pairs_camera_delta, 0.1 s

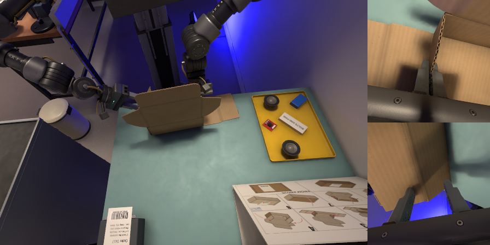R -182 -79 739, 79 18 59, -59 49 64, 52. L 69 -56 764, 15 80 58, -98 18 0, 3. Base. Camera 1522, -9 -49 -87

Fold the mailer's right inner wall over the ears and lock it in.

R: position x=+23 y=-2 z=+4 rotation rx=-1.0 ry=-4.2 rz=+2.5 grip=+1 | L: position x=+0 y=+1 z=+2 rotation rx=+0.1 ry=-0.1 rz=+0.0 grip=-1 | base forward=+0 left=+0 turn_left=+0.0
